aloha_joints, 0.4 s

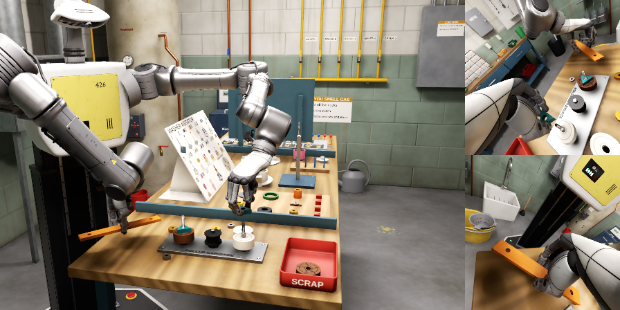R joints 101 37 -128 100 -31 55 48, 425 -80 854, 0 0 -100, -98 20 0, 23, tips 15 31 134, 26 69 135, 7 70 135, -11 47 60. L joints 81 54 -82 91 120 -50 -47, 673 139 916, 0 0 -100, -5 100 0, 19, tips 16 -33 134, 25 -69 135, 7 -68 135, -11 -46 60. Torso joints 693. Base. Camera 1366 -557 1324, -70 67 -26, 69 72 -1
[1.413, 0.948, -1.436, 1.588, 2.087, -0.869, -0.817, 0.19, 0.016, -0.033, 0.134, 0.025, -0.069, 0.135, 0.007, -0.068, 0.135, -0.011, -0.046, 0.060, 1.762, 0.654, -2.241, 1.745, -0.540, 0.964, 0.838, 0.22, 0.015, 0.031, 0.134, 0.026, 0.069, 0.135, 0.007, 0.070, 0.135, -0.011, 0.047, 0.060, 0.693, 0.000, 0.000, 0.000]

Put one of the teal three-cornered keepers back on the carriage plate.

[1.374, 0.952, -1.440, 1.600, 2.065, -0.843, -0.830, 0.04, 0.017, -0.042, 0.132, 0.024, -0.063, 0.134, 0.007, -0.064, 0.134, -0.011, -0.045, 0.061, 1.762, 0.654, -2.241, 1.745, -0.540, 0.965, 0.838, 0.08, 0.013, 0.051, 0.128, 0.024, 0.058, 0.132, 0.006, 0.062, 0.132, -0.011, 0.046, 0.061, 0.693, 0.000, 0.000, 0.000]
